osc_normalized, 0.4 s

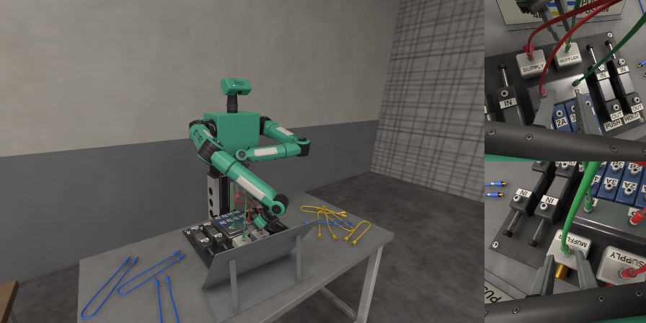R 620 -256 111, -55 -31 -77, -50 87 0, 28. L 465 -199 208, 46 -28 -85, -44 -90 5, 28. Base. Camera 1347 -788 706, -79 53 -29, 56 83 1

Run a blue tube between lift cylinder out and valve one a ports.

[0.028, 0.019, 0.164, 0.000, 0.000, 0.000, 0.49, 0.007, 0.480, -0.110, 0.028, 0.370, 0.239, 0.50, 0.000, 0.000, 0.000]
